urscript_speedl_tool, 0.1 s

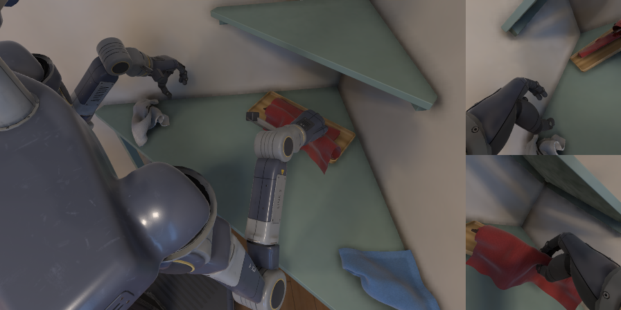R 179 629 532, 22 91 36, 68 -41 61, 5, tips 15 36 124, 24 56 125, 6 55 124, -10 43 56, -22 41 51. L -209 594 706, 8 99 12, -59 14 -80, 49, tips 15 -15 124, 24 -79 126, 7 -80 125, -10 -40 66, -21 -39 60. Base. Camera 776, -4 81 59, 100 5 0

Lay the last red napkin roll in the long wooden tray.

speedl(in_tool([0.024, 0.061, 0.046, 0.11, 0.12, -0.04]), a=5) # right
rq_move(255) # right
set_thumb([0.000, 0.000, 0.000]) # right
set_index([0.000, 0.000, 0.000]) # right
set_middle([0.000, 0.000, 0.000]) # right
set_ring([0.000, 0.000, 0.000]) # right
set_little([0.000, 0.000, 0.000]) # right
speedl(in_tool([0.000, 0.000, 0.000, 0.00, 0.00, 0.00]), a=5) # left
rq_move(124) # left
set_thumb([0.000, 0.000, 0.000]) # left
set_index([0.000, 0.000, 0.000]) # left
set_middle([0.000, 0.000, 0.000]) # left
set_ring([0.000, 0.000, 0.000]) # left
set_little([0.000, 0.000, 0.000]) # left
set_base([0.000, 0.000, 0.00])
